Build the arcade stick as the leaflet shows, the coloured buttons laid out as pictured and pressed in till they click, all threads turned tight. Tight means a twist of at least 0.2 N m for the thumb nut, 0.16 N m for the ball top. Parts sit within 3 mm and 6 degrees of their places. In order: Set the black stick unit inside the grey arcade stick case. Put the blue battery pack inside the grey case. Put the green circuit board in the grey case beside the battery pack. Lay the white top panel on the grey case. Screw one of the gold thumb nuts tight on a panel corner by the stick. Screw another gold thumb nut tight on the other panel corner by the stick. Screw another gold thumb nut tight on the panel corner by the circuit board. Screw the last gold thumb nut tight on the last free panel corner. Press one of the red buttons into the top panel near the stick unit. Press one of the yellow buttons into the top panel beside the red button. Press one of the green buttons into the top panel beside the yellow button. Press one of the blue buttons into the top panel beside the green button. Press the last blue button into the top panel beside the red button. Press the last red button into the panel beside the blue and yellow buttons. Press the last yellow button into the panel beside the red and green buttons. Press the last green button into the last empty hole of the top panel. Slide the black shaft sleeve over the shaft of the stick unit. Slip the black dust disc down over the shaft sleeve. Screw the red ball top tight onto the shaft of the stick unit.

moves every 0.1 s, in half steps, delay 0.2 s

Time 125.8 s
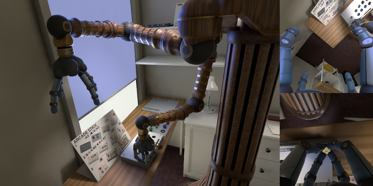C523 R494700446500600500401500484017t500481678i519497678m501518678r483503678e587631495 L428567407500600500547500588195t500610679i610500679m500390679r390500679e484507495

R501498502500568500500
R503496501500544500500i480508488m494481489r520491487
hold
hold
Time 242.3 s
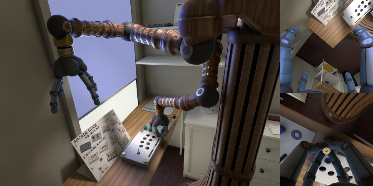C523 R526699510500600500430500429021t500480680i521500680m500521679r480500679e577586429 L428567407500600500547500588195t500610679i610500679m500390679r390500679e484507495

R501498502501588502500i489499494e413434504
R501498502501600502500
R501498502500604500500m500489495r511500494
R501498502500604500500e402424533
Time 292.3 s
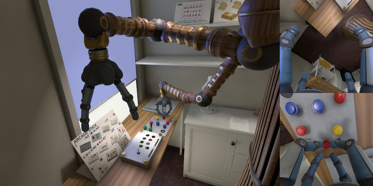C523 R544700587500600500500500600036t500472678i528500679m500528679r472500679e601624499 L467566375500600500547500589195t500610679i610500679m500390679r390500679e523507463

hold
R502502499
hold
Rt500502500i497500500m500497500r503500500
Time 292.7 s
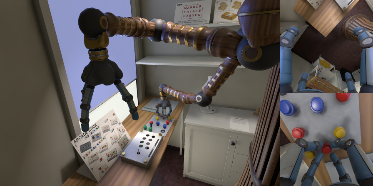C523 R543705587500600500500500600036t500472678i528500679m500528679r472500679e601624500 L467566376500600500547500589195t500610679i610500679m500390679r390500679e523507463

Rt500504500i494500500m500495500r506500500
Rm500495500
Rt500504501i494500500m500495500r506500500
Rt500504501i494500500m500495500r506500500
Rt500505500i499500499m500495500r501500499
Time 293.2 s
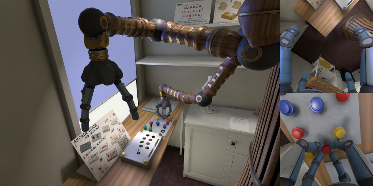C523 R543705587500600500500500600029t500476678i524500679m500524679r476500679e601624500 L467566375500600500547500589195t500610679i610500679m500390679r390500679e523507463

Rt500502499i496500498m500498499r504500498
Rt500504497i491500495m500494496r509500495
Rt500505497i490500496m500492495r510500496
hold
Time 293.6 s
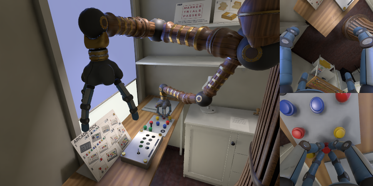C523 R543705587500600500500500600023t500479679i521500679m500522680r479500679e601624500 L467566375500600500547500589195t500610679i610500679m500390679r390500679e523507463

hold
Rt500506497i492500496m500492496r508500496
Ri491500495m500490495r509500495
R503498498t500507496i489500494m500489494r511500494
R503482498
R499458496m500490495r511500495
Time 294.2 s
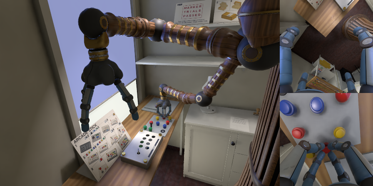C523 R543705587500600500500500600020t500480678i519500678m500520678r481500678e601624500 L467567375500600500547500589195t500610679i610500679m500390679r390500679e523507463

R492436484
R486428468
R474444443
R461466420
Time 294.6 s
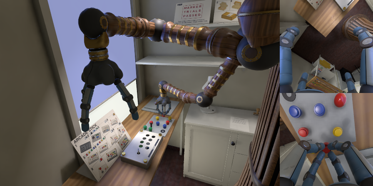C523 R542695584499600500500500600020t500480678i519500678m500520678r481500679e602624498 L467566376500600500547500589195t500610679i610500679m500390679r390500679e523507463

R452484407499498498500
R451494405
R452498407
R453498406e494496466
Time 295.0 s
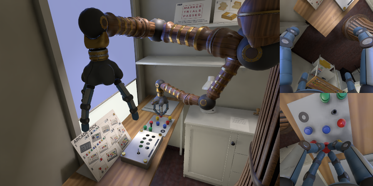C523 R533688567500600501499499600020t500480678i519500678m500520678r481500679e604626491 L467566375500600500546500589195t500610679i610500679m500390679r390500679e523507463

R453498406498498501500e491496465
R452498404
R453498406
R452498407
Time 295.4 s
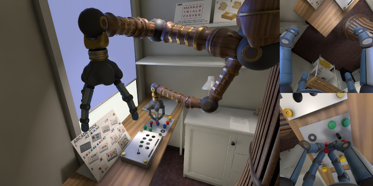C523 R522688547500600501498499600020t500480678i519500678m500520678r481500679e605626483 L467567375500600500547500589195t500610679i610500679m500390679r390500679e523507463

R453498409
R454498408498498501500
R453498406
R454498408
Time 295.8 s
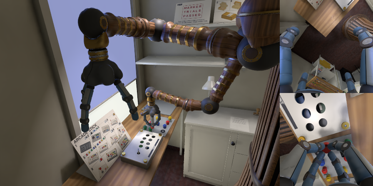C523 R511688527500600500498500600020t500480678i519500678m500520678r481500679e603626477 L467567375500600500547500589195t500610679i610500679m500390679r390500679e523507463

R453496409500498500500i490500495e466478465
R454498408e465474463
R453498406
R456498409
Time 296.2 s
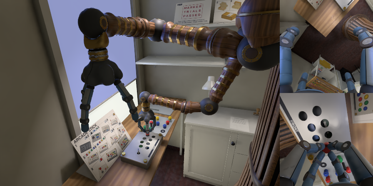C523 R500688506500600500497500600020t500480678i519500678m500520678r481500679e599623470 L467567375500600500547500589195t500610679i610500679m500390679r390500679e523507463

R458498417
R465502430498498501500
R481516457
R494526485
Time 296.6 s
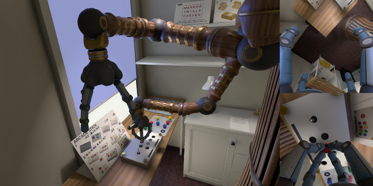C523 R489688487501600501497500600020t500480678i519500678m500520678r481500679e592617464 L467567375500600500547500589195t500610679i610500679m500390679r390500679e523507463

R502518499499500503500
hold
hold
hold
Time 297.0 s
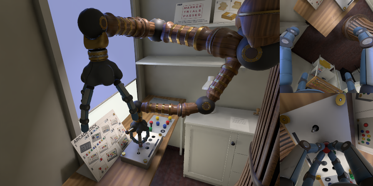C523 R487693483500600500496500600020t500480678i519500678m500520678r481500679e590616462 L467567375500600500547500589195t500610679i610500679m500390679r390500679e523507463

R503500501
hold
R504506502
R503516505
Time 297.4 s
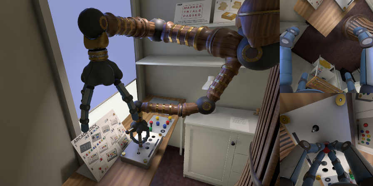C523 R487693483500600500496500600020t500480678i519500678m500520678r481500679e590616462 L467567375500600500547500589195t500610679i610500679m500390679r390500679e523507463

R503524505
R503526501
R503524498
R504518499
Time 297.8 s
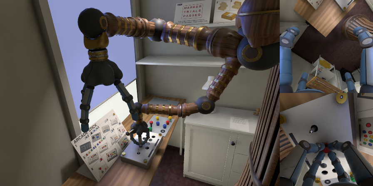C523 R487697484500600500496500600019t500480678i519500678m500519678r481500679e590616463 L467567375500600500547500589195t500610679i610500679m500390679r390500679e523507463

R503514501
hold
R503510501i488500495r512500494
R503504501
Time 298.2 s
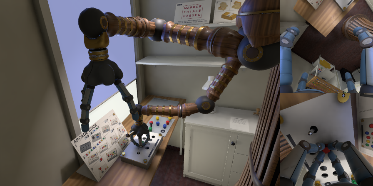C523 R487699484500600500496500600019t500480678i519500678m500520678r481500679e589616464 L467566375500600500547500589195t500610679i610500679m500390679r390500679e523507463

R503498501
R503494501
R503492501
R503492501
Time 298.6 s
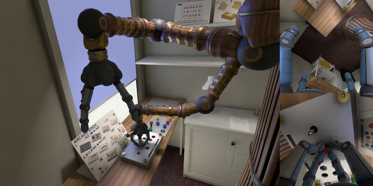C523 R487699484500600500496500600019t500480678i519500679m500520678r480500679e589616463 L467567375500600500547500589195t500610679i610500679m500390679r390500679e522507463

hold
Ri488500493r514500493
hold
Rt500501500i496500498m500497499r506500497
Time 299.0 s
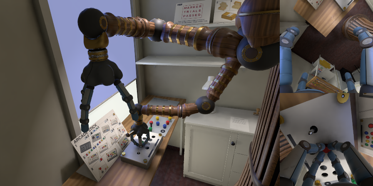C523 R487698484500600500496500600017t500482677i518500679m500518677r480500679e590616463 L467567375500600500546500589195t500610679i610500679m500390679r390500679e523507463

Rt500495503i505500503m500504502r496500502
Rt500494502i506500503m500505502r495500502
Rt500495501i507500503m500506502r494500502
Rt500496500i506500501m500505501r493500502
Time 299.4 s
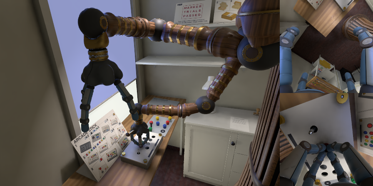C523 R487698484500600500496500600014t500483677i515500677m500516677r484500677e590616463 L467567375500600500547500589195t500610679i610500679m500390679r390500679e523507463

Rt500497500i504500500m500504500r492500502
Rt500495501i508500500m500506501r487499503
Rt500495501r488499502
Rt500496501m500504501r495500500
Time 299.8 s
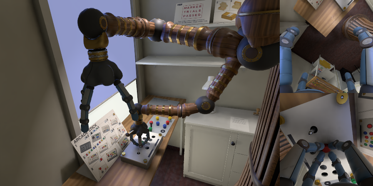C523 R487698483500600500496500600025t500478677i522500679m500522678r478501678e590616463 L467567375500600500546500589195t500610679i610500679m500390679r390500679e523507463

Rr500500499
R504488502m500502500
R504468502
R510460518500498500500t500499500
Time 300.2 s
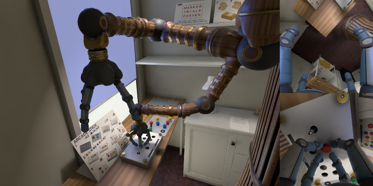C523 R487698484500600500496500600034t500473678i528500679m500527679r471500679e590616463 L467567375500600500547500589195t500610679i610500679m500390679r390500679e523507463

R521464546500492500500m500501500
R532478572500488500500
R536490589499486498500e507510529
R540498598499484498500e504510531
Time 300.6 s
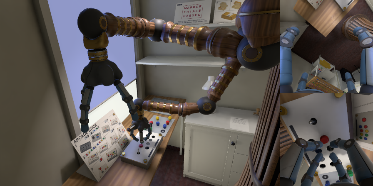C523 R490690490499600500492500600036t500472678i528500679m500528679r471500679e592617464 L467567375500600500547500589195t500610679i610500679m500390679r390500679e523507463

R539498597500484500500
R542500597500484500500
R541498596500484500500
R541498596502484499500
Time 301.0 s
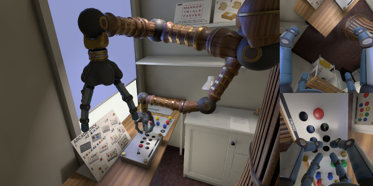C523 R498690511499600500480500598036t500472678i528500679m500528679r471500679e596621471 L467567375500600500547500589195t500610679i610500679m500390679r390500679e523507463

R541498596502484499500
R539500597500486500500
R539500597500486500500
R541500596500484500500
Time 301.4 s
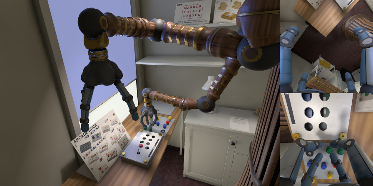C523 R507690532500600500468500595036t500472678i528500679m500528679r471500679e598623479 L467567375500600500547500589195t500610679i610500679m500390679r390500679e522507462

R541498596502484499500
R541498596503484501500e486490536
R540498594501484502500e483488536
R540498594500484500500
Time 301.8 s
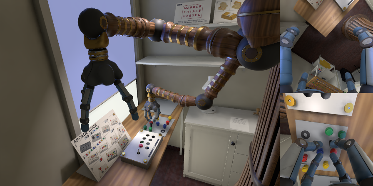C523 R515690553500600499457501590036t500472678i528500679m500528679r471500679e598623488 L467567375500600500547500589195t500610679i610500679m500390679r390500679e522507462

R540498594502486499500
R538506588503486501500
R533522577503488501500
R524534554503492501500
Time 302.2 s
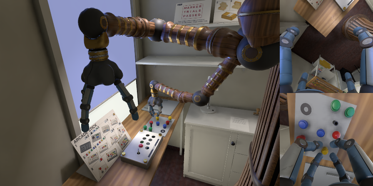C523 R524690574500600499446501584036t500472678i528500679m500528679r471500679e595621497 L467567375500600500547500589195t500610679i610500679m500390679r390500679e523507463

R511538524503496501500
R503530505
R501512497
hold
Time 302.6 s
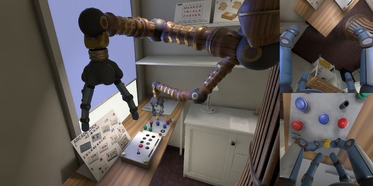C523 R528698584500600499442500581036t500472678i528500679m500528679r471500679e595620504 L467566376500600500547500589195t500610679i610500679m500390679r390500679e523507462

R502498496500500500500
hold
R502498499
R502504499
R500516500
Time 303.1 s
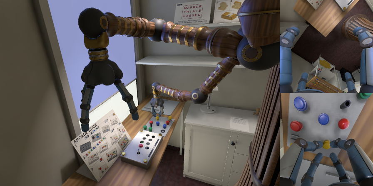C523 R528699584500600500442500581036t500472678i528500679m500528679r471500679e595620504 L467566375500600500547500589195t500610679i610500679m500390679r390500679e523507463

R499524498
R501526497
R503518498
R502508499
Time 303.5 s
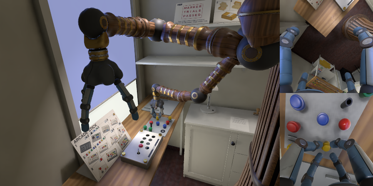C523 R527703584500600500442500581036t500472678i528500679m500528679r471500679e595619505 L467566375500600500547500589195t500610679i610500679m500390679r390500679e523507463

hold
hold
Rt500504500i494500499m500495500r504500500
hold
Rt500504500m500495500r505500500
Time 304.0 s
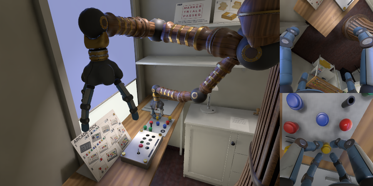C523 R527705584500600500442500581036t500472678i528500679m500528679r471500679e595619505 L467566375500600500547500589195t500610679i610500679m500390679r390500679e523507463

Rt500504500i495500500m500495500r505500500
Rt500504500m500495500r505500500
Rt500499500i501500500m500498500r501500500
R503498498t500502498i496500497m500495497r504500497
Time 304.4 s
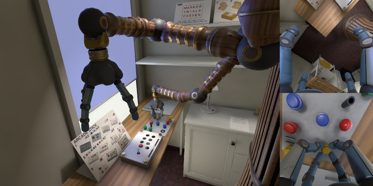C523 R527705584500600500442500581027t500477679i522500679m500523679r476500679e595619505 L467566375500600500547500589195t500610679i610500679m500390679r390500679e523507463

Rt500504497i493500495m500492495r508500495
Rt500505498i493500497m500494497r506500497
hold
Rt500505498i493500497m500495497r506500497
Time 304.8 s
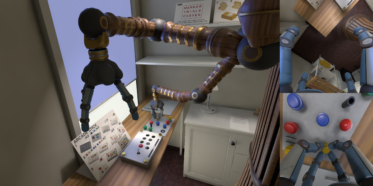C523 R527705584500600500442500581022t500478678i521499677m500520678r479500678e595619505 L467566375500600500547500589195t500610679i610500679m500390679r390500679e523507463

Rt500506497i492500496m500493496r507499496
Ri491500496m500492496r509499496
R502488499t500506497
R502468499
R498444489
R493428476r507499496
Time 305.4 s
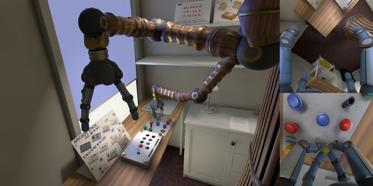C523 R527704584500600500442500581020t500479678i519500677m500519677r480500677e595619505 L467566375500600500547500589195t500610679i610500679m500390679r390500679e523507463

R482432452
R471454425e493502464
R463476407e495502457
R460490399e498502461
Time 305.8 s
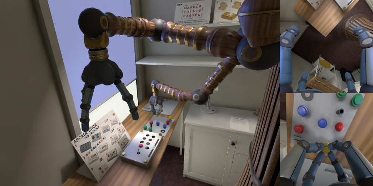C523 R525691579499600500442499581020t500479678i519500677m500519677r480500677e596621500 L467566376500600500546500589195t500610679i610500679m500390679r390500679e523507463

R460498399e499502462
R462500400i492499496
R462498400
R462498400
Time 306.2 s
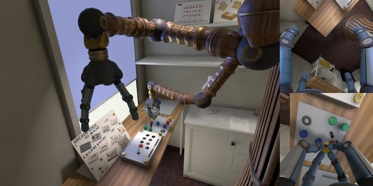C523 R516688558500600501442499581020t500479678i519500677m500519677r480500677e597623491 L467567375500600500546500589195t500610679i610500679m500390679r390500679e523507463

R460498399
R460498399
R460500402
R460500402
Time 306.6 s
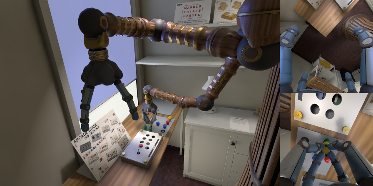C523 R507688536500600500442500581020t500479678i519499677m500519677r480500677e598623483 L467567375500600500547500589195t500610679i610500679m500390679r390500679e523507463

R462498400
R463498402e475482464
R464498408t500507496i491498495m501493496r507499497
R466500414
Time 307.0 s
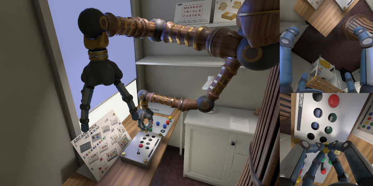C523 R497688514500600500442500581020t500479678i519499677m500519677r480500677e595621476 L467567375500600500547500589195t500610679i610500679m500390679r390500679e523507463

R477510438
R489524466
R499526491
hold
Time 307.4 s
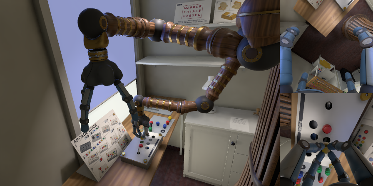C523 R489689496501600500442500581020t500479678i519499677m500519677r480500677e591618470 L467567375500600500547500589195t500610679i610500679m500390679r390500679e523507463

hold
hold
hold
hold
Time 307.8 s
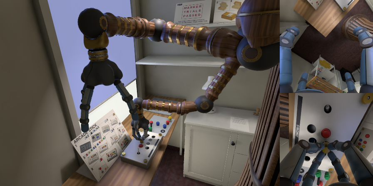C523 R489693495500600500442500581020t500479678i519499677m500519677r480500677e591618470 L467567375500600500547500589195t500610679i610500679m500390679r390500679e523507463

hold
R504498502
hold
R504498502
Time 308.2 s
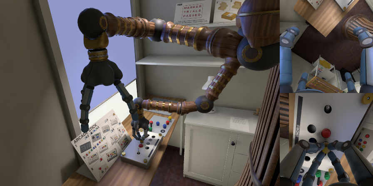C523 R489693494500600500442500581020t500479678i519499677m500519677r480500677e591618470 L467567375500600500546500589195t500610679i610500679m500390679r390500679e523507463

Rm501494497r506498497
hold
R503500501
R504512502
R505522504
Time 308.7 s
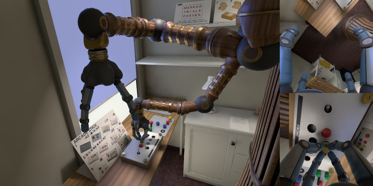C523 R489693495500600500442500581020t500479678i519499677m500519677r480500677e591618470 L467567375500600500547500589195t500610679i610500679m500390679r390500679e523507463

R504526502
R503526501
R504522499
R504516499
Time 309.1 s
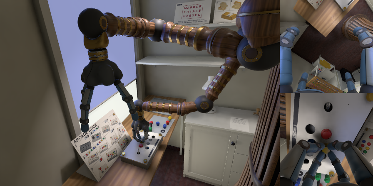C523 R489698495500600500442500581020t500479678i519499677m500519677r480500677e591618471 L467567375500600500547500589195t500610679i610500679m500390679r390500679e523507463

hold
hold
R504504502
R504500502
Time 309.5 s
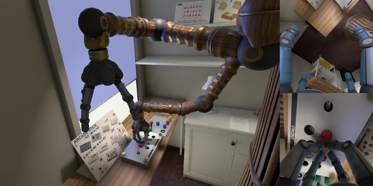C523 R489700495500600500442500581020t500479678i519499677m500519677r480500677e591618471 L467566375500600500547500589195t500610679i610500679m500390679r390500679e523507463

R503494501
R504490499
R503490501t500508495r506498497
R503490501
